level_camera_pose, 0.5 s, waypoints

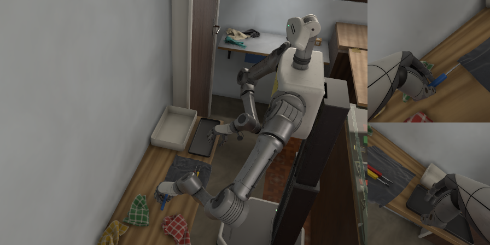R 191 1288 1295, -17 99 5, -94 -17 28, 34, tips 15 26 134, 25 76 135, 7 76 135, -11 76 131. L -76 1315 946, -10 99 3, 94 11 -33, 9, tips 16 -38 134, 25 -64 136, 6 -63 135, -12 -60 132. Base. Camera 1371, 1 66 75, 100 -1 0
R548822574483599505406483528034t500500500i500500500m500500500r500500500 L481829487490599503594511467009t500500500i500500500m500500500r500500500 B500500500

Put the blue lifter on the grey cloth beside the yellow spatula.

L499826502474596507591527468000t501485495i498509497m500503498r500504498
